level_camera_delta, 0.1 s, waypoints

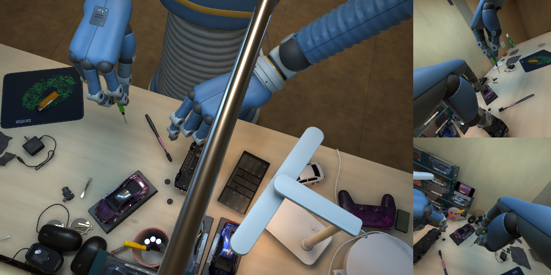R -157 742 475, 5 97 -24, -38 -20 -90, 0, tips 27 62 197, 42 84 199, 10 91 200, -19 69 90. L 20 831 434, -35 92 -18, 79 39 47, 57, tips 26 -18 198, 26 -132 200, 11 -70 120, -18 -65 107. Camera 993, 6 90 44, 100 -6 0

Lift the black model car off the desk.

R500500500503532495500t498509497i499499500m500494497r500500500 L515500505482513490500t500501500i500500500m500500500r500500500
